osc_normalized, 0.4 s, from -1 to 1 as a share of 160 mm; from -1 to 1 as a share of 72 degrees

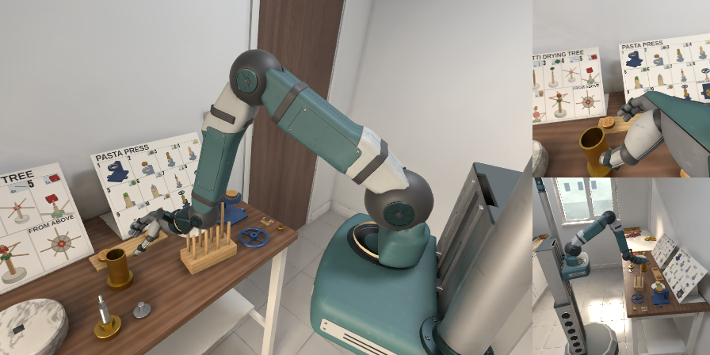R 653 121 986, 43 59 -68, 81 -59 1, 69, tips 15 5 124, 24 89 126, 6 89 125. Base. Camera 78 519 1528, 39 -80 -45, -88 -47 8

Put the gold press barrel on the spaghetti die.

[0.109, 0.223, -0.148, 0.029, -0.018, 0.022, -0.41, 0.000, -0.009, 0.000, 0.000, -0.002, 0.000, 0.000, -0.008, -0.001, 0.000, 0.000, 0.000]
